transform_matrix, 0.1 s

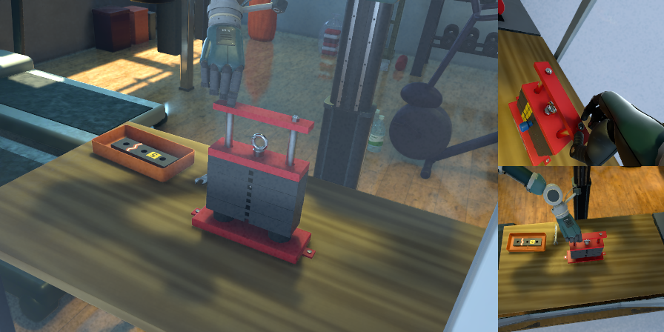R 478 -116 1078, 0 0 -100, 87 49 0, 11, tips 18 29 106, 18 66 108, 6 43 74, -10 40 66, -22 39 59. Base. Camera 1184 241 1395, -80 -35 -49, -44 90 7
matrix: -0.494 0.869 0.003 0.478 0.869 0.494 -0.003 -0.116 -0.004 0.001 -1.000 1.078; gripper: 0.011; thumb: 0.018 0.029 0.106; index: 0.018 0.066 0.108; middle: 0.006 0.043 0.074; ring: -0.010 0.040 0.066; little: -0.022 0.039 0.059
base: 0.000 0.000 0.000

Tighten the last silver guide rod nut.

matrix: -0.487 0.873 0.002 0.479 0.873 0.487 -0.003 -0.116 -0.003 0.000 -1.000 1.077; gripper: 0.009; thumb: 0.018 0.031 0.106; index: 0.018 0.063 0.108; ring: -0.010 0.041 0.066; little: -0.021 0.038 0.059
